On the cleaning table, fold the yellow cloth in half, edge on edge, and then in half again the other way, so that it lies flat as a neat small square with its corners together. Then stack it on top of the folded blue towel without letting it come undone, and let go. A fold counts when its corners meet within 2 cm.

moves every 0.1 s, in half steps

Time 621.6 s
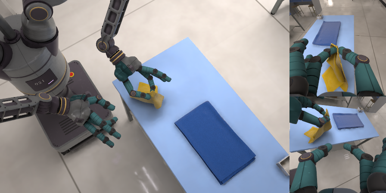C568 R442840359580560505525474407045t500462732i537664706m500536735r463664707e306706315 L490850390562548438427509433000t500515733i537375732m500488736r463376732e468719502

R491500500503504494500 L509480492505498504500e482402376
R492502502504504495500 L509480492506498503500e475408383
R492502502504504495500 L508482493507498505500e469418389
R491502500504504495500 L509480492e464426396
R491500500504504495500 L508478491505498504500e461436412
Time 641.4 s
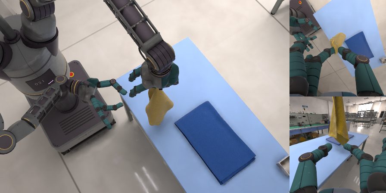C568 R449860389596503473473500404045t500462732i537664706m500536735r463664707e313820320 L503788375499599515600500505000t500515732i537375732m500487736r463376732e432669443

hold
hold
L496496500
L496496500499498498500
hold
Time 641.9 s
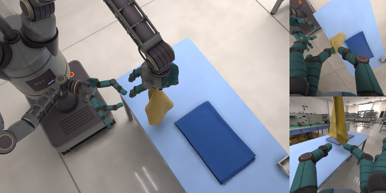C568 R449860389596503473473500404045t500462732i537664706m500536735r463664707e314820320 L502788375500599514600500505000t500515732i537375732m500487736r463376732e432669443

hold
hold
hold
hold
hold
hold
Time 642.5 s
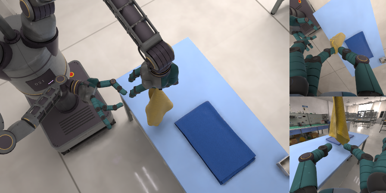C568 R449860389596503473473500404045t500462732i537664706m500536735r463664707e313820320 L502788375500599514600500505000t500515732i537375732m500487736r463376732e432669443

R508498498499494498500t500502500m500497500
R518502492500490496500t500505500m500495500
R529506486499484494500m500495500
R534508483499480494500t500505500m500496500
R537508484499480494500i500499502m500495499r500499501
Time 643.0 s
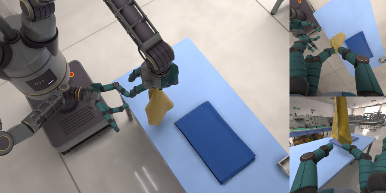C568 R457862386599498485485501401034t500468732i537664706m500530734r463664707e313815317 L502788375500599514600499505000t500515732i537375732m500487736r463376732e432669443

R537508484499480494500t500501500i500501500m500498500r500501500
R537508484499478494500t500503499i500498502m500494498r500498502
R538506483499478494500t500500501i500499500m500501500r500500499
R537506481499478494500
R537508481499480494500t500499500m500503501r500504496
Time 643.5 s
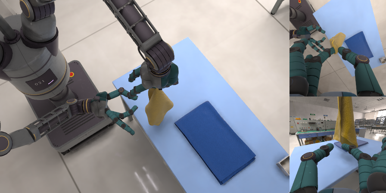C568 R467864383600491502502501400030t500469732i537663707m500528734r463659711e316809314 L502788375500599514600499505000t500515732i537375732m500487736r463376732e432669443

R538508483499480494500r500504497
R537508484500480496500i500501500
R531506485498484497500r500505495
R524504489498488497500r500503497
R512500493r500502498
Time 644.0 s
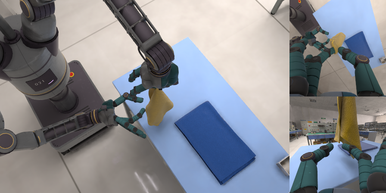C568 R477867379597485519519500402032t500468731i537665706m500529734r463664707e322805316 L502788375500599514600499505000t500515732i537375732m500487736r463376732e432669443

hold
hold
hold
hold
hold
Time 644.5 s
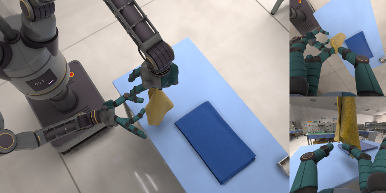C568 R477867379597486518518500402032t500468731i537664707m500529734r463664707e323805316 L502788375500599514600500505000t500515732i537375732m500487736r463376732e432669443

hold
hold
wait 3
R500496500
R510498501500498500500m500499500
R521498500501496497500t500505499i500497503m500492498r500495504
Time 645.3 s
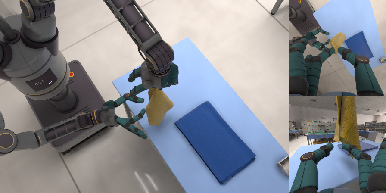C568 R478867379597486519519500402032t500468731i537664707m500529734r463664706e324805316 L502788375500599514600499505000t500515732i537375732m500487736r463376732e432669443

R528498500501496497500t500501500i500499500m500499500r500499500
R528498500499496498500t500505499i500497502m500492498r500496504
R527496503t500500501i500502498m500502501r500503497
R525494504500500500500t500502499i500500501m500496499r500499501
R526492506t500499501i500502498m500504502r500501499
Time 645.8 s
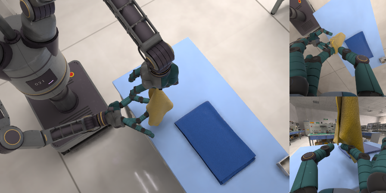C568 R486867379596484522522500403024t500472731i537664707m500524733r463659711e330805319 L502788375500599514600499505000t500515732i537375732m500487736r463376732e432669443

R525488504m500503501r500504496
R524484505i500503497r500506494
R519480505r500506494
R517476506i500506494r500506494
R514474504i500505495r500506494
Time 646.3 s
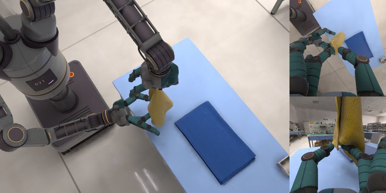C568 R493864381596484522522500402027t500471732i537661710m500526734r463658712e335804321 L502788375500599514600499505000t500515732i537375732m500487736r463376732e432669443

R506482503i500505495r500506494
hold
Rr500507494
Ri500506494
hold
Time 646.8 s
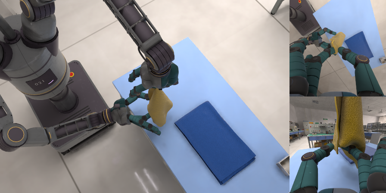C568 R494862381596484521522500402027t500471732i537660710m500526734r463661709e335803321 L502788375500599514600500505000t500515732i537375732m500487736r463376732e432669443

hold
hold
hold
hold
hold
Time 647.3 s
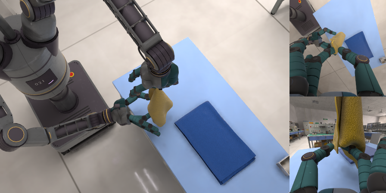C568 R494862381596484521522500402027t500471732i537661710m500526734r463664707e335803321 L502788375500599514600500505000t500515732i537375732m500487736r463376732e432669443

hold
Rt500505500i500504497m500495500
hold
Rt500505500m500495500
Rt500505500m500495500
Rt500505500m500495500
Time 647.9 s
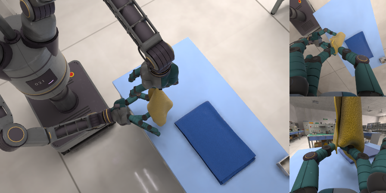C568 R494862381596484521522500402016t500476732i537664707m500521735r463664707e335803321 L502788375500599514600500505000t500515732i537375732m500487736r463376732e432669443

Rt500505500m500495500
Rt500505500m500495500
Rt500505500m500495500
Rt500505500m500495500
Rt500505500m500495500
Rt500506500m500494500
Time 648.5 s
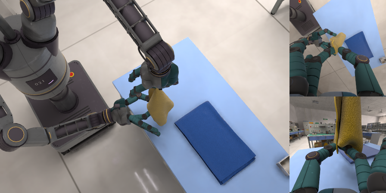C568 R494862381596484521522500402002t500483733i537664707m500514735r463664707e335803321 L502788375500599514600500505000t500515732i537375732m500487736r463376732e432669443

Rt500507499m500493499
Rt500507497i500498502m500490496r500499501
Rt500514494i500493506m500479491r500494505
Rt500520491i500490508m500471486r500489509
Ri500490508r500489509
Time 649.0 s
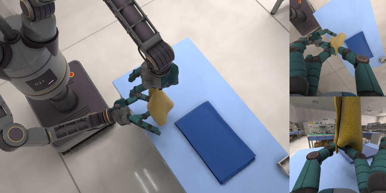C568 R494862381596484521522500402000t500484733i537658712m500513736r463658712e335803321 L502788375500599514600500505000t500515732i537375732m500487736r463376732e432669443

Ri500490508r500490508
Ri500490507r500490507
Ri500489507r500489507
Ri500489507r500490507
Ri500489507r500489507
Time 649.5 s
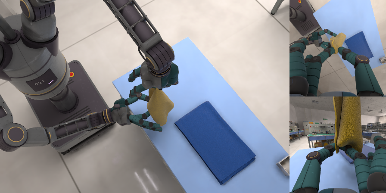C568 R494862381596484521522500402000t500485733i537642723m500513736r463642724e335803321 L502788375500599514600500505000t500515732i537375732m500487736r463376732e432669443

Ri500489506
Rr500497501
Ri500495502r500499500
Ri500494502r500498501
Ri500494502r500495502
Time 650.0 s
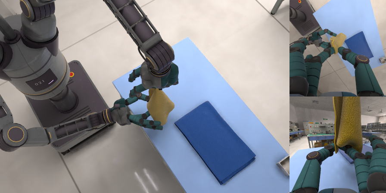C568 R494862381596484521522500402000t500485733i537629730m500513736r463634728e335803321 L502788375500599514600500505000t500515732i537375732m500487736r463376732e432669443

Ri500495502r500495502
Rr500496502
Rr500495502
hold
hold
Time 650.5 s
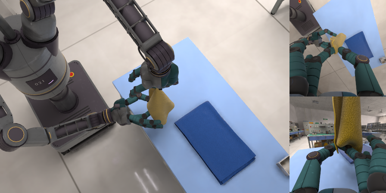C568 R494862381596484521522500402000t500485733i537624732m500513736r463627731e335803321 L502788375500599514600500505000t500515732i537375732m500487736r463376732e432669443

Rr500498500
R496494500r500499500 L497496502
R494494501500498500500 L498496504500498500500
R491494500499498503500 L498496504500496500500
R488492502499496505500 L497498506500492500500
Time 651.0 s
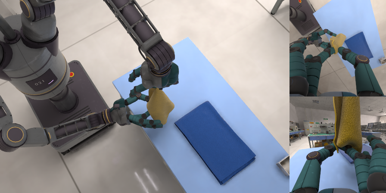C568 R493862381596485522522500403000t500485733i537624732m500513736r463624732e335802320 L503788375499599514600500507000t500515732i537375732m500487736r463376732e432669443

R483490503498496508500 L499500510503488501500
R477488499497494511500 L499502514503486501500
R471486502496492514500 L500504516503484501500e519514501
R467482503495490515500e481440471 L502504520503478501500e522516506
R464482505493488516500 L503504521503476501500e518516499
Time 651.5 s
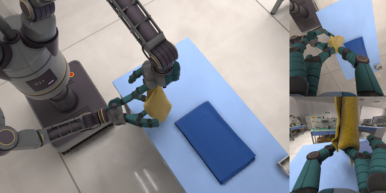C568 R487860382596497527527500404000t500485733i537624732m500513736r463624732e330790314 L503789379497599516598500522000t500515732i537375732m500487736r463376732e434670444

R461484504492488518500 L502506520503476501500e514516497
R463484503494488517500 L502506520503476501500e519516501
R468484504495488515500 L501504518503480501500e520516502
R474486503495490512500 L501502518503484501500e517514502
R479488503496492509500 L500502512502486499500
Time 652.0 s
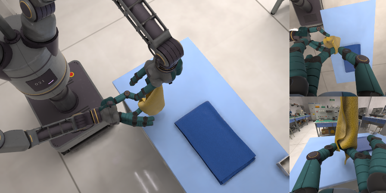C568 R479858382593511535535500406000t500485733i537624732m500513736r463624732e326771309 L504792383493598517592500540000t500515732i537375732m500487736r463376732e437673446

R482490501497494506500 L499500510500488500500
R488492502499496505500 L497498506500494500500
R492494502 L499498505500496500500
hold
hold
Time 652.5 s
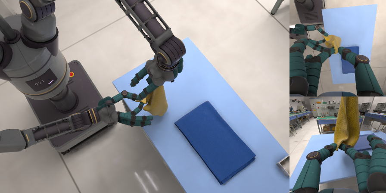C568 R476857383591517537538501407000t500485733i537624732m500513736r463624732e326766308 L505793385491598517588500547000t500515732i537375732m500487736r463376732e438673447

hold
hold
hold
hold
L497494502
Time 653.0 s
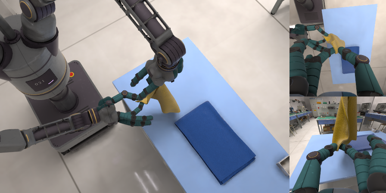C568 R476857383591517538538500408000t500485733i537624732m500513736r463624732e326766308 L505793385491598517588500547000t500515732i537375732m500487736r463376732e438673447

hold
hold
hold
L496496500
hold
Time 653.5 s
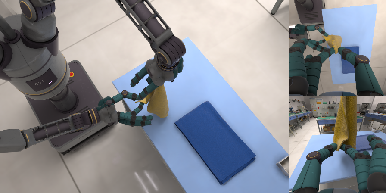C568 R476857383591517538538500408000t500485733i537624732m500513736r463624732e326766308 L505793385491598517588500547000t500515732i537375732m500487736r463376732e438673447

hold
hold
hold
hold
hold
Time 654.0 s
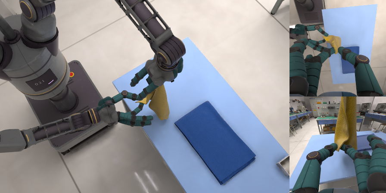C568 R476857383591517538538500408000t500485733i537624732m500513736r463624732e326766308 L505793385491598517588500547000t500515732i537375732m500487736r463376732e438673447

hold
hold
hold
hold
hold
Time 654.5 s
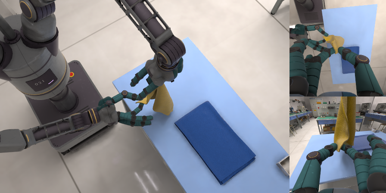C568 R476857383591517538538500408000t500485733i537624732m500513736r463624732e326766308 L505793385491598517588500547000t500515732i537375732m500487736r463376732e438673447

hold
hold
hold
hold
hold
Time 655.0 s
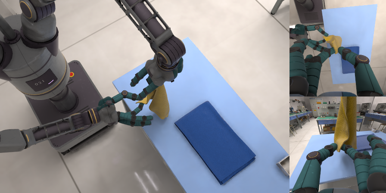C568 R476857383591517538538500408000t500485733i537624732m500513736r463624732e326766308 L505793385491598517588500547000t500515732i537375732m500487736r463376732e438673447

hold
hold
hold
hold
hold
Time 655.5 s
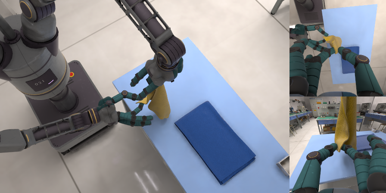C568 R476857383591517538538500408000t500485733i537624732m500513736r463624732e326766308 L505793385491598517588500547000t500515732i537375732m500487736r463376732e438673447

hold
hold
hold
hold
hold
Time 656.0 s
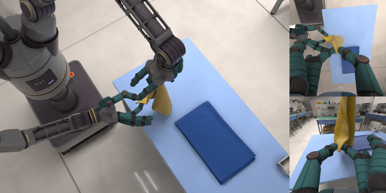C568 R476857383591517538538500408000t500485733i537624732m500513736r463624732e326766308 L505793385491598517588500547000t500515732i537375732m500487736r463376732e438673447

hold
hold
hold
hold
hold
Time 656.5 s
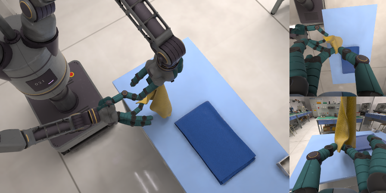C568 R476857383591517538538500408000t500485733i537624732m500513736r463624732e326766308 L505793385491598517588500547000t500515732i537375732m500487736r463376732e438673447

hold
hold
hold
hold
hold
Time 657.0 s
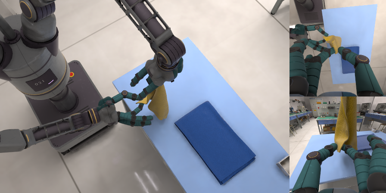C568 R476857383591517538538500408000t500485733i537624732m500513736r463624732e326766308 L505793385491598517588500547000t500515732i537375732m500487736r463376732e438673447

hold
hold
hold
hold
R497494502498498501500 L498496504502498499500
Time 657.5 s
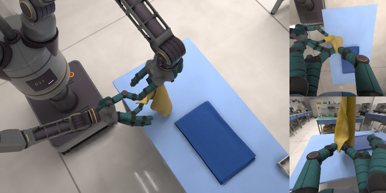C568 R476857383591517538538500408000t500485733i537624732m500513736r463624732e326766308 L505793385491598517588500547000t500515732i537375732m500487736r463376732e438673447

R493490504498498504500 L498496508503494501500
R491486508497498506500 L499496514501488502500e514514501
R486482512495496507500 L500498521502482503500e521518509
R481476515493494511500 L502500531503476505500e523520508
R476472518493494516500 L504500535505472504500e526520508
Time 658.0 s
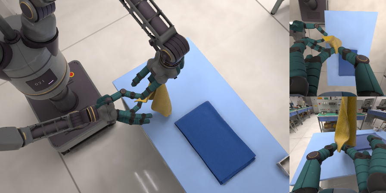C568 R473855385589524540541499409000t500485733i537624732m500513736r463624732e326756308 L506793389487598518581501558000t500515732i537375732m500487736r463376732e440674449

R474470519493494516500 L503500537505468504500e530524515
R475468521491492517500 L503500537506468506500e531526517
R474470519491492517500 L504502539504466507500e531528519
R475468521491492517500 L507500540504466507500e531528522
R475470521491492517500 L506502543506466506500e531528522
